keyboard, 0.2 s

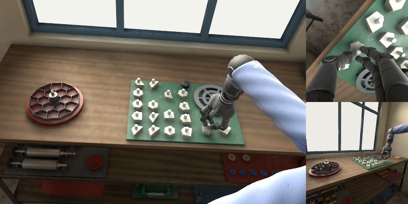R 322 917 712, -8 99 9, -66 -12 74, 0, tips 0 -11 176, 15 16 178, -15 6 176. Base. Camera 986, 6 74 67, 100 -7 0

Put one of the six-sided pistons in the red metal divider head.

> a15 r31 w3 thumb 0 -3 1 index 0 2 1 middle 0 3 2
